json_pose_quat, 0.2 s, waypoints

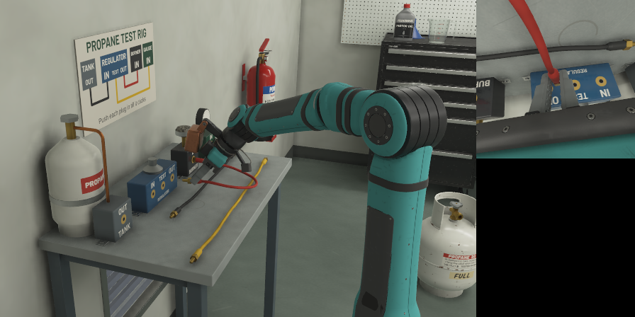R 644 -270 910, 61 20 -77, -30 95 1, 13. Camera -22 906 1499, 39 -85 -36, -91 -42 1
{"arm": {"position": [0.644, -0.270, 0.910], "rotation": [0.335, -0.143, 0.930, 0.055], "gripper": 0.013}}

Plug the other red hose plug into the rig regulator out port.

{"arm": {"position": [0.671, -0.281, 0.905], "rotation": [0.343, -0.055, 0.937, 0.020], "gripper": 0.000}}
